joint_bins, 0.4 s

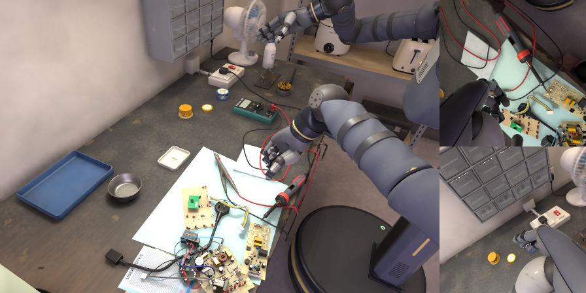R joints 61 27 -54 123 27 -95 132, 554 -19 1065, 43 70 -58, 75 -63 -21, 96, tips 15 -12 123, 21 106 124, 4 106 125, -13 107 122, -28 104 102. L joints -21 79 11 139 55 -79 -50, 372 397 900, 38 67 -64, -15 73 67, 29, tips 16 -17 107, 16 -78 107, 6 -44 74, -10 -40 66, -21 -39 59. Torso joints 663. Camera 269 852 1383, 34 -68 -65, -88 -48 4

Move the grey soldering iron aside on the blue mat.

127 128 127 128 127 129 128 255 128 128 128 128 128 128 128 128 128 128 128 128 128 128 128 120 80 132 127 109 133 183 78 128 128 128 128 128 128 128 128 128 128 128 128 128 128 128 130
